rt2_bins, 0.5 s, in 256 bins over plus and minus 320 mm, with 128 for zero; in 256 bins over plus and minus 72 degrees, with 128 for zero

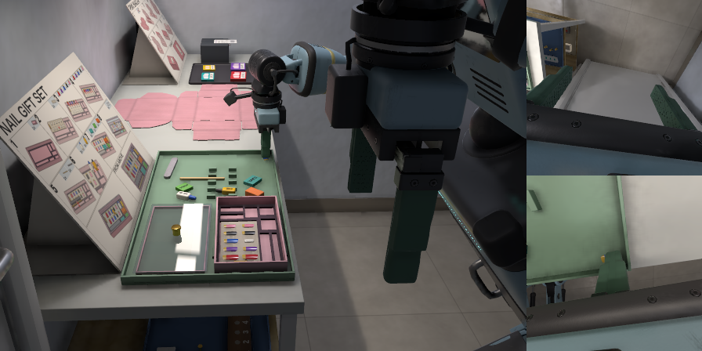R 425 -526 20, 0 0 -100, 7 -100 0, 0. L 387 261 332, 0 0 -100, 0 100 0, 110. Base. Camera 494 582 536, -5 -88 -46, -100 5 2

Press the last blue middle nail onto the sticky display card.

0 128 132 128 128 128 128 254 128 128 128 128 128 128 0 128 128 128
